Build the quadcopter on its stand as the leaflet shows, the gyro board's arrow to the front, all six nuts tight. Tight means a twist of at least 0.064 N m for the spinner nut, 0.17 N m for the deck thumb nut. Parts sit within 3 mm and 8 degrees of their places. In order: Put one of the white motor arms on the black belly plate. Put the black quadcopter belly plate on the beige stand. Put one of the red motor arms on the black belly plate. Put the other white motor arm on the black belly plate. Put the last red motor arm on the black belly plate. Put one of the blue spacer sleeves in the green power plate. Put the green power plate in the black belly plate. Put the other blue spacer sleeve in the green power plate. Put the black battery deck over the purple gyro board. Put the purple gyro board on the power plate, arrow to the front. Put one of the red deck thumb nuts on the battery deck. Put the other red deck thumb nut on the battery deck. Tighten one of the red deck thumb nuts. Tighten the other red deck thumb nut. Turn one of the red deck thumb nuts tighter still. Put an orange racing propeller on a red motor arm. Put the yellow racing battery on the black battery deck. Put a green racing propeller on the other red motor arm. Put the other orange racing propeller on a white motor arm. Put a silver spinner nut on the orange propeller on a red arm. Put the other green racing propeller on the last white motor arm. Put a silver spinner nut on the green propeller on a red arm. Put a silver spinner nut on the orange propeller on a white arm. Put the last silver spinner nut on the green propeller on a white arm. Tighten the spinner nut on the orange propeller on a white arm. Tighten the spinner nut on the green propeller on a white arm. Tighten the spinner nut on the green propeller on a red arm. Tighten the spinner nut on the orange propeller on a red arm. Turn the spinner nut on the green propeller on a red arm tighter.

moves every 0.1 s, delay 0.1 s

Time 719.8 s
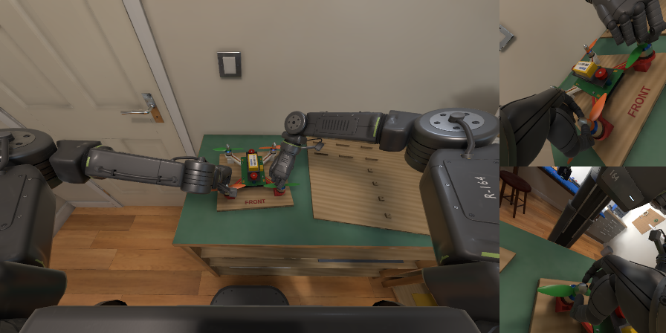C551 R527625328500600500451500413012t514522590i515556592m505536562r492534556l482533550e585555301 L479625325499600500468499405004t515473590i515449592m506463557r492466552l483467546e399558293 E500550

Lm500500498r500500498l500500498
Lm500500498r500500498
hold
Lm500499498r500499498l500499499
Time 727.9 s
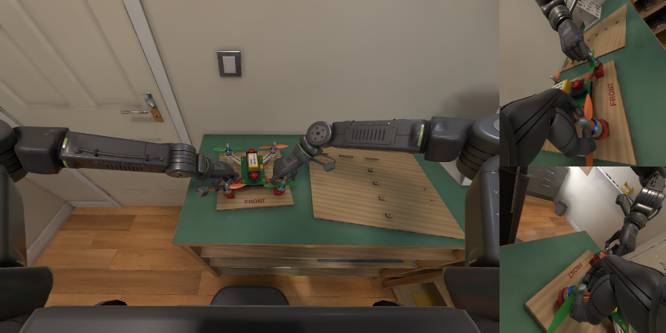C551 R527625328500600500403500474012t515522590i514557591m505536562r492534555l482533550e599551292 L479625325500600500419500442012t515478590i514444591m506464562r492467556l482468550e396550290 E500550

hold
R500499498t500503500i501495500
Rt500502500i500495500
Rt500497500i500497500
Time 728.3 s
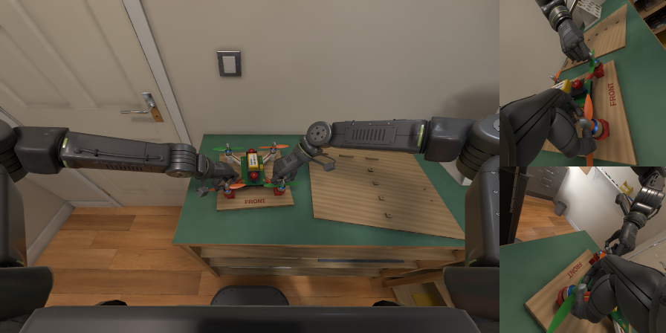C551 R527625328500600500403500474005t514526590i515551592m505536562r492534555l482533550e599551292 L479625325500600500419500442012t515478590i514444591m506464562r492467556l482468550e396550290 E500550

Rt500502499i500496498r500500499
Rt501508496i502492495m500500498r500500497l500500498
R501500499500501500500t501512495i502489493m500500497l501500498
R501499499500509500500
R501499499501517500500t501512495i502487493m500500497r500500498l501501498
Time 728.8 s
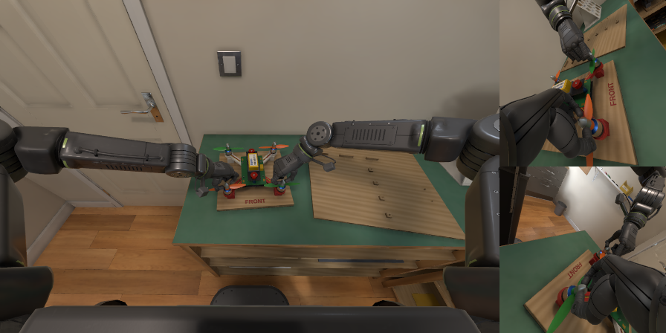C551 R527625328500600499403500475004t515526590i515551591m505536560r492534553l482533548e600551292 L479625325500600500419500442012t515478590i514444591m506464562r492467556l482468550e396550290 E500550

R501499499501516500500m500500497r500500498
Rr500500498l500500498
Rt503512494i495490494m500500497r500500498l500500498
R500500499500501500500t505510495i494492495r500500498
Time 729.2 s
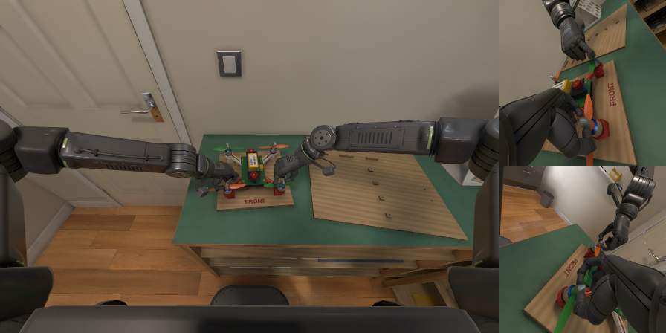C551 R527625328500600500400500491002t512527590i523547591m505536556r492534551l482533546e601549290 L479625325500600500419500442012t515478590i514444591m506464562r492467556l482468550e396550290 E500550

Rt505506497i493495496m500500498r500500498l500500498
R500500499t505505498i494495497m500501498r500501498l500501498
Rt502504498
Rt499502499i502497499m500500501r500500501l500500501
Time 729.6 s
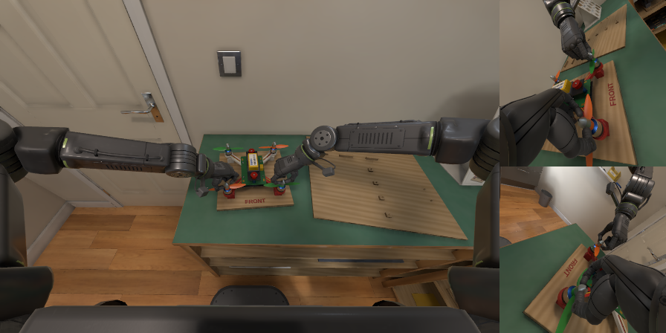C551 R527625328500600500400500491005t516526590i516550592m505537554r492534548l482534544e601549291 L479625326500600500419500442012t515478590i514444591m506464562r492467556l482468550e396550290 E500550

R501500500500499500500t497500500i504499500
R501500499500498500500t498499500i504501500
Rt499498500i503501500
Rt499497500i501502500
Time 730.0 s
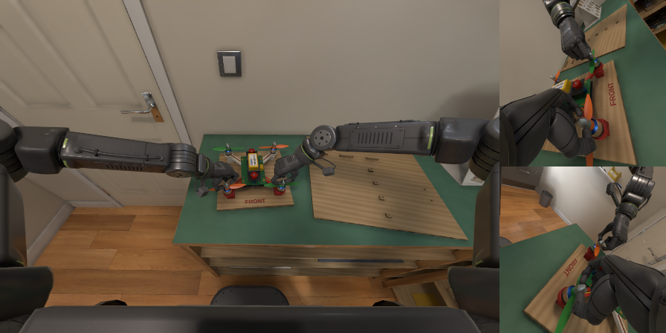C551 R527625328500600500401500490006t514525590i520551592m505536555r492534550l482533545e601550290 L479625325500600500419500442012t515478590i514444591m506464562r492467556l482468550e396550290 E500550

R500500499t500495500i500506500m500500502r500500502l500500501
Rt500497500i497506500m500500505
Rt501499500i496504500m500500505l500500501
Ri496501500m500500505r500500502l500500501
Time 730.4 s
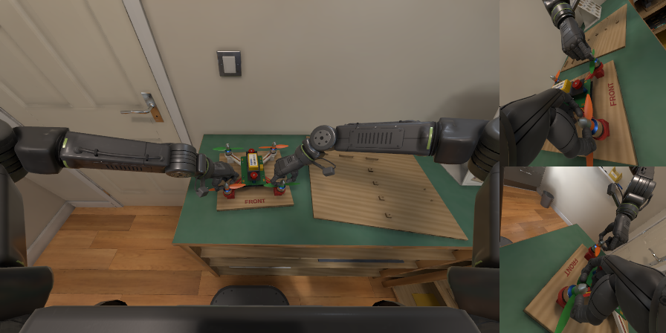C551 R527625328500600500401500490013t514521590i518557592m505536559r492534551l482533546e601550290 L479625325500600500419500442012t515478590i514444591m506464562r492467556l482468550e396550290 E500550

R500499499500498500500l500500501
R500499500500492500500i498500499r500500502l500500501
R499499500500485500500r500500502l500500501
R499499500500478500500l500500501e487506511
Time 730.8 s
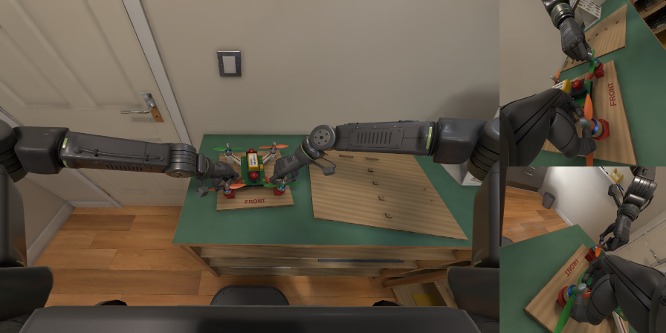C551 R527625329500600500402500481012t514522590i515557591m505536562r492534554l482533547e600551291 L479625325500600500419500442012t515478590i514444591m506464562r492467556l482468550e396550290 E500550

R499500500500474500500i499500500r500500502l501499503
R499500499500466500500
R499500498500459500500
R499499498500453500500e467507521
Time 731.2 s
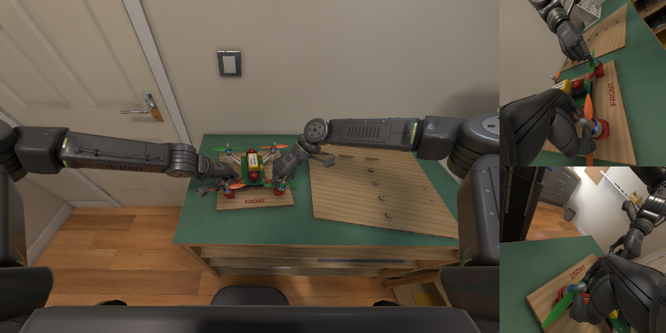C551 R527625329500600500416500446012t514522590i514557591m505536562r492534556l482532550e594554296 L479625325500600500419500442012t515478590i514444591m506464562r492467556l482468550e396550290 E500550

R499499498500454500500
R499499498500467500500
hold
hold
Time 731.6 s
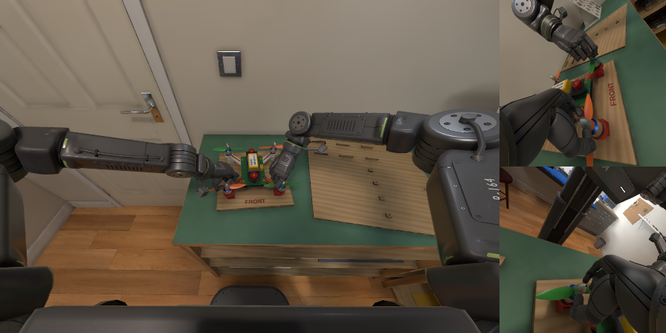C551 R526625328500600500445500417012t514522590i514557591m505536562r492534556l482532550e586555301 L479625325500600500419500442012t515478590i514444591m506464562r492467556l482468550e396550290 E500550

Rt500502500i500498500
Rt500505500i500495500
hold
Ri500495500
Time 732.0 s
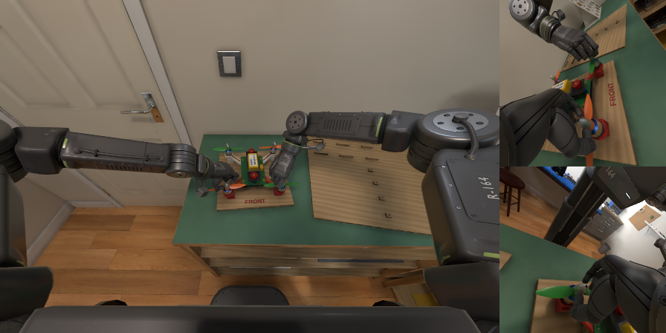C551 R526625328500600500447500415007t514525590i515553591m505536562r492534556l482532550e585555301 L479625325500600500419500442012t515478590i514444591m506464562r492467556l482468550e396550290 E500550

Ri500495500
Rt500497500i500499500
Rt501502498i501496497m500500499r500500499l500501499
Rt501507496i502492495m500500497r500500497l500500498
R500500499500502500500t501511495i502489494
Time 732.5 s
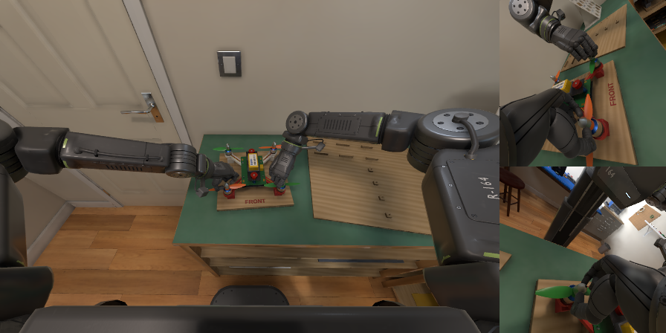C551 R526625328500600500447500415005t515526589i515551591m505536561r492534555l482533549e586555301 L479625325500600500419500442012t515478590i514444591m506464562r492467556l482468550e396550290 E500550

R501500500500510500500t501509496i502490495m500500497l501500498
R501499500500519500500t501511496i502489495m500500497r500500498l501500498
R501500500500517500500r500500498
R501500499500510500500m500500497r500500498l500500498
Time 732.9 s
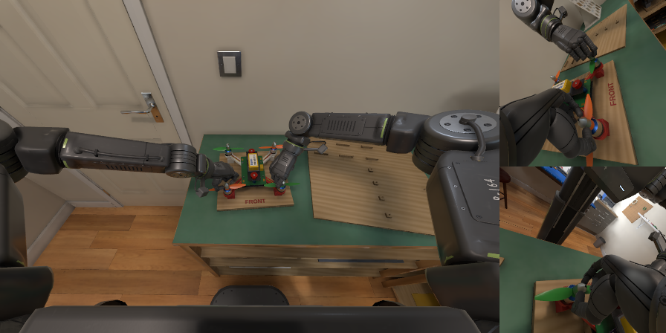C551 R526625328500600500434500425004t514527590i516551591m505536557r492534552l483533547e589555300 L479625325500600500419500442012t515478590i514444591m506464562r492467556l482468550e396550290 E500550

Ri502488494r500500498l500500498
hold
Rm500501498r500500498l500501498
R501500499500502500500
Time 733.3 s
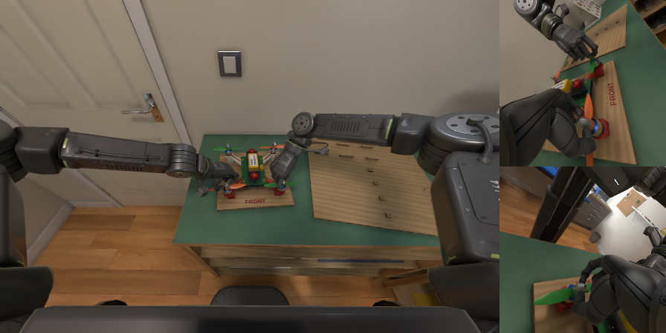C551 R526625328500600500432500427004t514527590i520550592m506537555r492534550l483533545e590555299 L480625325500600500419500442012t515478590i514444591m506464562r492467556l482468550e396550290 E500550

R502500499500509500500e503496498
R502500499500516500500t503510495i497489493m500501499r499501499l500501499
R502500499500514500500
R501500499
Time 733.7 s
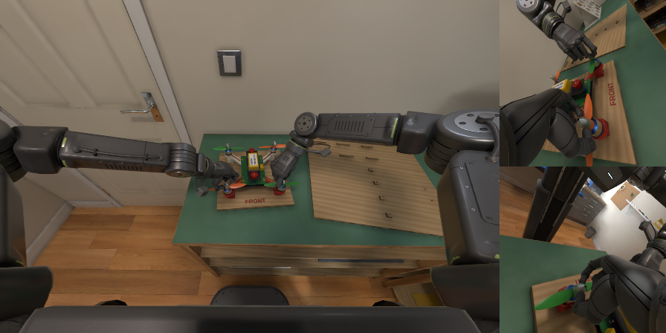C551 R526624329501600500422500438005t514527590i515551592m505538553r491534548l482534543e592553298 L479624325500600500419500442012t515478590i514444591m506464562r492467556l482468550e396550290 E500550

hold
Rt503511495i502489494r500501499l500501500
hold
R500500500500502500500
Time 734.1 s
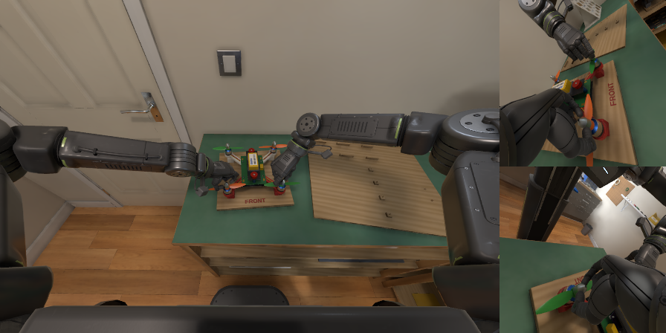C551 R526624328500600500421500438005t514527590i515551592m505538553r491535547l482535543e592553297 L479624325500600500419500442012t515478590i514444591m506464562r492467556l482468550e396550290 E500550

R501500500500509500500
R501500500500517500500
R501500500500523500500
R501500500500524500500
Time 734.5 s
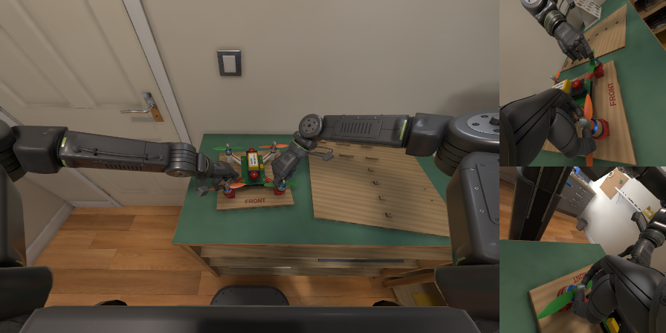C551 R527624329501600500412501452005t514527590i515551592m505538553r492535547l482535543e595553296 L479624326500600500419500442012t515478590i514444591m506464562r492467556l482468550e396550290 E500550

R501500500500518501500
hold
hold
R501500499500501500500
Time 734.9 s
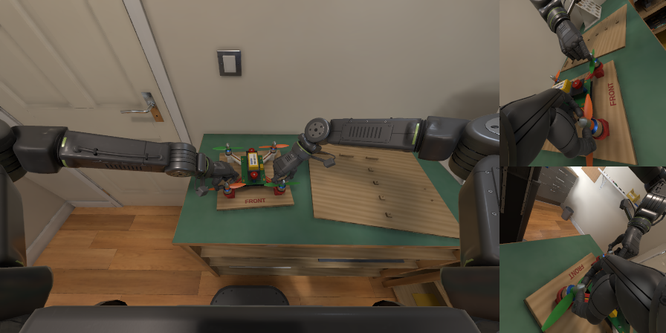C551 R527624329500600500406500466005t515527590i515551592m505538553r492535547l482535543e598552293 L479624326500600500419500442012t515478590i514444591m506464562r492467556l482468550e396550290 E500550

hold
hold
R501500499500509500500e502494498
R501500499500516500500
R501500499500515500500
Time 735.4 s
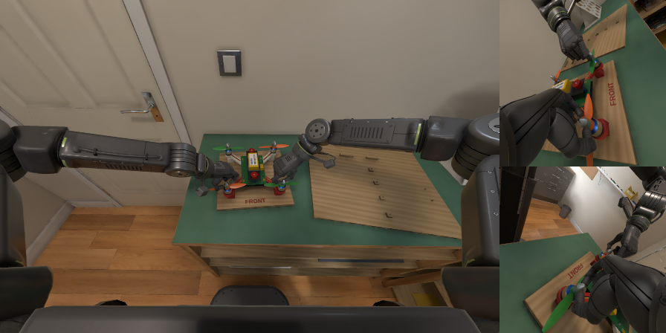C551 R527624329500600500403500474005t514527590i515551592m505538553r492535547l482535543e599551292 L479625325500600500419500442012t515478590i514444591m506464562r492467556l482468550e396550290 E500550

hold
hold
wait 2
Rt502506497i501494497
Rt499500500i500499500
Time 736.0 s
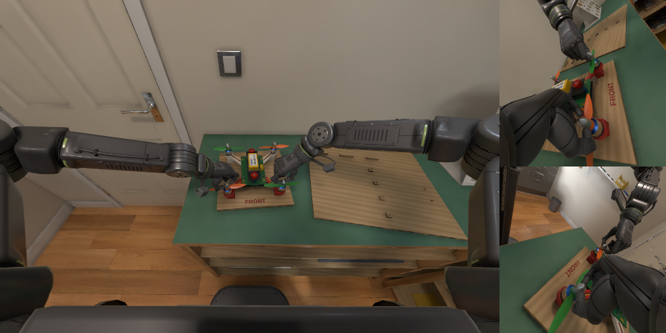C551 R527624329500600500402500481005t514527590i515551592m505538553r492535547l482535543e600550292 L479625325500600500419500442012t515478590i514444591m506464562r492467556l482468550e396550290 E500550

R501500499500499500500t500499500i500501500
Rt500498500i500502500
Rt501497500i500502500
R500500499500499500500t500497500i499503500
Rt500497500i499504500
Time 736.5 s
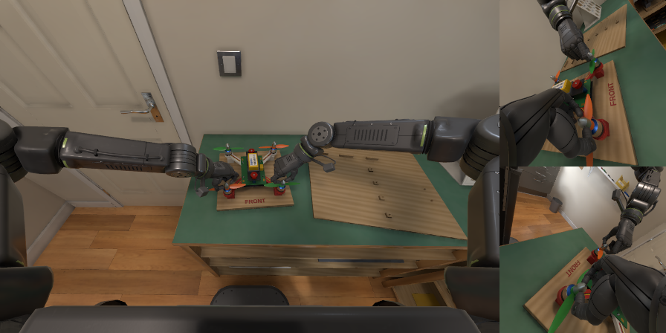C551 R527625329500600499402500480009t514524590i515554592m505538553r492535547l482535543e600551292 L479625325500600500419500442012t515478590i514444591m506464562r492467556l482468550e396550290 E500550

hold
Rm500499504r500498502l500500502
R500499498501499500500m500500505r500499505l500498504
R500499498501492500500m500500505r500500504l501497504
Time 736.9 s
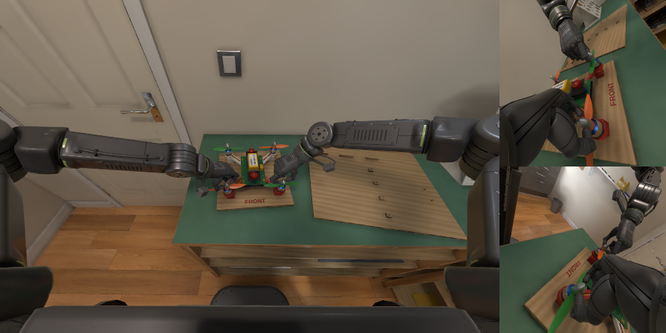C551 R527625329500600500402500478012t514522590i514557592m505538557r492534551l482534546e600551292 L479625325500600500419500442012t515478590i514444591m506464562r492467556l482468550e396550290 E500550

R500500498500485500500m500500505r500500503l500498504
R500500498500480500500r500500502l500500502
R500500499500477500500m500499503l500500502
R500499499500470500500m500499502r500500502e481507514
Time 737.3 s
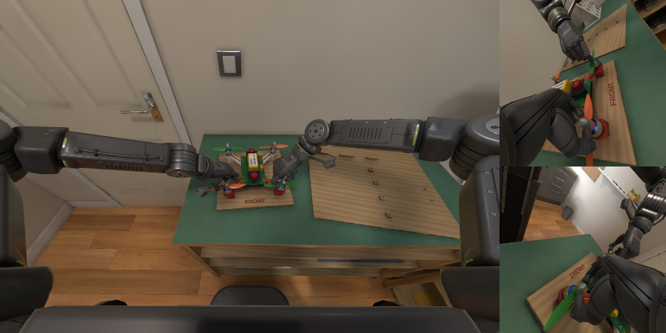C551 R527625328500600500409500459012t514522590i514557592m505537561r492534553l482533548e597553294 L479625325500600500419500442012t515478590i514444591m506464562r492467556l482468550e396550290 E500550

R500499498500463500500
R499499498500457500500r500500502l500500501e469504519
R499500498500458500500e465500520
R499499499500470499500
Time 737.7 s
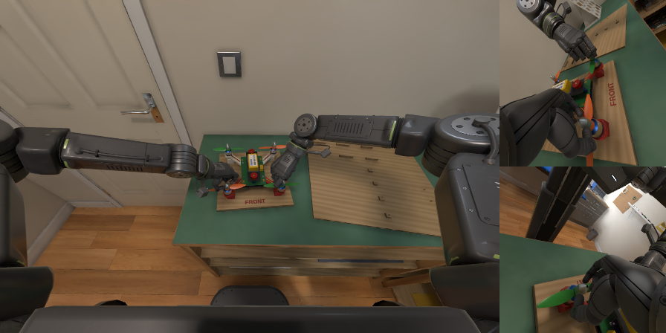C551 R527625328500600500438500422012t514522590i514557592m505536562r492534555l482533550e588555300 L479625325500600500419500442012t515478590i514444591m506464562r492467556l482468550e396550290 E500550

hold
R501499498500495499500
R501500498t501502501i501497500
Rt501504501i501495500
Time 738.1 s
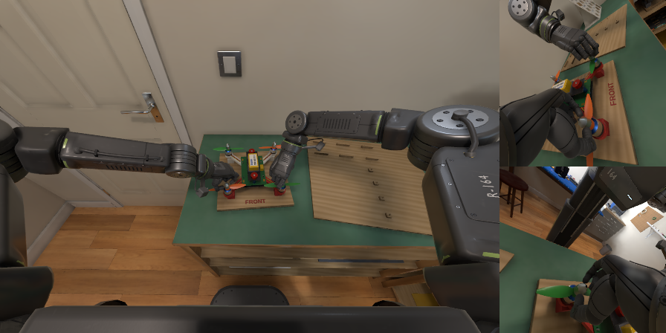C551 R527625328501600500449500414011t514523590i514556592m505536562r492534555l482533550e585554301 L479625325500600500419500442012t515478590i514444591m506464562r492467556l482468550e396550290 E500550

Rt501504500i501495500
Rt500503500i500495500
Rt500502500
Rt500498499i500499499
Rt500503498i501495497m500500499r500500499l501500499
